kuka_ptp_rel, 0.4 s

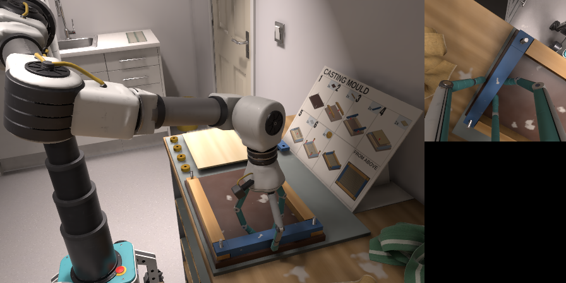R joints 63 79 -82 102 77 -71 -66, 486 -544 893, 5 -4 -100, -2 100 -4, 45, tips 0 -33 199, 22 15 199, -24 14 199. Torso joints 448. Base. Camera 236 -1099 1459, 21 86 -47, 96 -27 -6

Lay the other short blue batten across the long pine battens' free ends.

PTP_REL {A1 0.58, A2 0.19, A3 0.48, A4 0.50, A5 0.36, A6 -1.11, A7 0.62}
GRIP(57.5)
SET_thumb({thumb_x 0.0, thumb_y 4.8, thumb_z 0.0})
SET_index({index_x 4.6, index_y 0.7, index_z 0.7})
SET_middle({middle_x 2.0, middle_y -1.5, middle_z 0.2})
